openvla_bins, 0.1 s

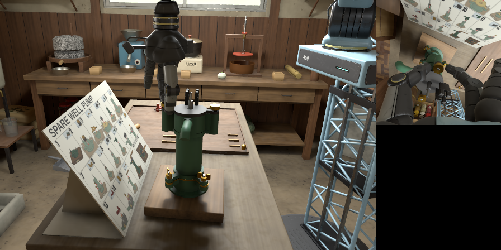R -53 -60 785, -2 93 38, -26 -37 89, 33, tips 0 -30 176, 30 125 157, 0 27 178, -30 125 157. Base. Camera 1392, 2 -93 -37

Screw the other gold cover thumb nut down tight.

127 128 129 128 128 128 42 128 130 128 128 128 128 128 126 128 128 128 128 128 128 128
